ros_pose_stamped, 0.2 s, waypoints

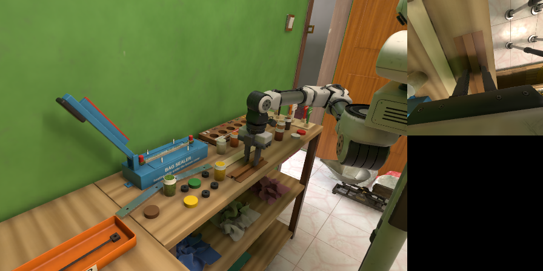R 554 27 30, 0 -1 -100, -100 -2 0, 28. Base. Camera 149 743 495, 61 -67 -42, -73 -68 4
pose: {position: {x: 0.5542, y: 0.0269, z: 0.0297}, orientation: {x: 0.713, y: -0.701, z: 0.005, w: 0.002}}
gripper: {position: 0.0279}
base: {forward: 0.0000, left: 0.0000, turn_left: 0.000}

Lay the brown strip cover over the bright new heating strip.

pose: {position: {x: 0.5523, y: 0.0359, z: 0.0200}, orientation: {x: 0.713, y: -0.701, z: 0.005, w: 0.002}}
